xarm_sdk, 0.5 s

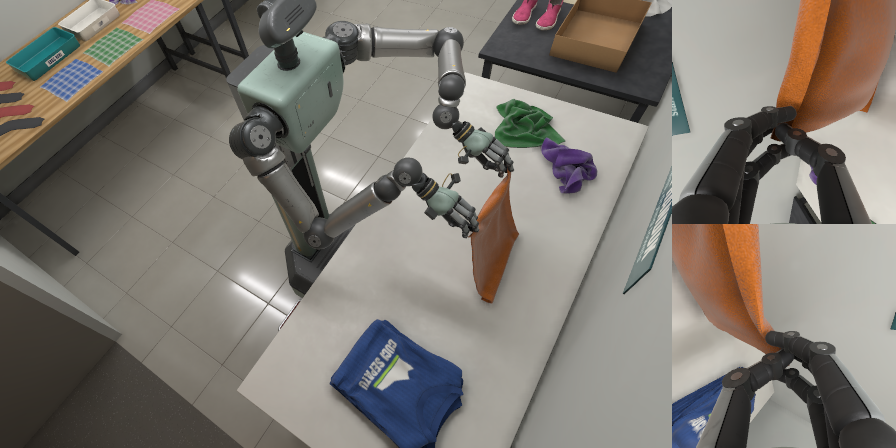R 707 -110 1203, 84 -1 -55, 55 -2 84, 0, tips 0 2 140, 23 -10 141, 0 11 149, -23 -11 141. L 702 128 1194, 87 -5 -50, -50 -1 -87, 0, tips 0 -1 141, 23 3 142, 0 -17 151, -23 10 140. Base. Camera 873 -750 2266, -39 37 -84, 82 56 -14
right.set_servo_cartesian([707.3, -110.0, 1202.7, 123.3, -0.8, 88.9])
right.set_gripper_position(0)
right.move_thumb(0.0, 2.0, 139.9)
right.move_index(23.0, -9.9, 140.8)
right.move_middle(0.0, 11.5, 148.5)
right.move_ring(-23.0, -11.3, 140.6)
left.set_servo_cartesian([702.3, 127.9, 1193.8, -119.7, -2.0, -91.9])
left.set_gripper_position(0)
left.move_thumb(0.0, -0.5, 141.3)
left.move_index(23.0, 3.5, 141.6)
left.move_middle(0.0, -16.9, 150.6)
left.move_ring(-23.0, 9.7, 140.5)
base.move(0.0, 0.0, 0.0)

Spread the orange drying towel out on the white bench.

right.set_servo_cartesian([637.4, -112.1, 1136.8, 128.2, -0.8, 89.2])
right.move_thumb(0.0, 12.7, 132.9)
right.move_index(23.0, -9.8, 141.1)
right.move_middle(0.0, -6.5, 140.5)
right.move_ring(-23.0, -11.1, 140.4)
left.set_servo_cartesian([629.8, 127.7, 1127.8, -124.2, -2.2, -94.2])
left.move_thumb(0.0, -14.8, 132.1)
left.move_index(23.0, 2.8, 141.1)
left.move_middle(0.0, 8.6, 140.1)
base.move(0.2, 0.0, 0.0)
